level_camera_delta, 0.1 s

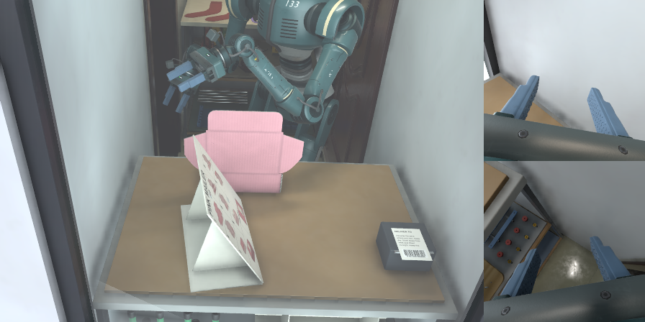R -219 877 1609, -41 82 -40, -70 0 72, 67. L -151 589 1220, -82 34 -46, -49 -1 87, 66. Base. Camera 1769, 2 57 82, 100 -4 0

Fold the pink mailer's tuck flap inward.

R500500500 L500500501 B487484546
